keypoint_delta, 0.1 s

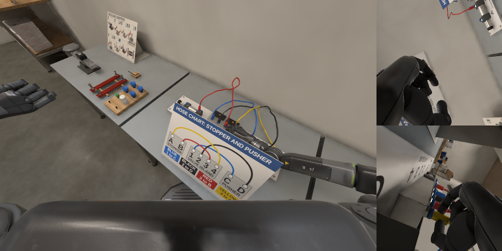R 237 555 362, 2 25 97, -100 -3 3, 1, tips 16 36 104, 19 58 110, 7 45 62, -10 44 55, -22 42 50. L -449 271 305, 1 27 96, -100 6 0, 16, tips 17 -26 106, 17 -69 108, 6 -44 74, -10 -40 66, -21 -39 60. Base. Head 0 56. Camera 640, 0 83 55, 100 0 0

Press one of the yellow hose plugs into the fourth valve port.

R500501501505500499496500499t500499500i499502500m500500501r500500500l500500500 L500500500505500499496500499t500500500i500500500m500500500r500500500l499500500 B500500500 E500499
